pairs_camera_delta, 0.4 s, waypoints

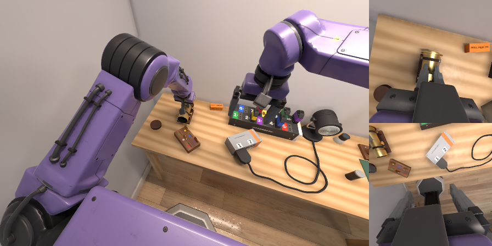R 194 -25 427, 0 60 80, 95 25 -19, 94. L 11 -105 774, 11 23 97, 96 22 -17, 14. Camera 651, 0 -60 -80

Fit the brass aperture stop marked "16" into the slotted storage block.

R: position x=+0 y=+0 z=-1 | L: position x=-1 y=-33 z=-54 rotation rx=+0.1 ry=+1.2 rz=+1.7 grip=-14
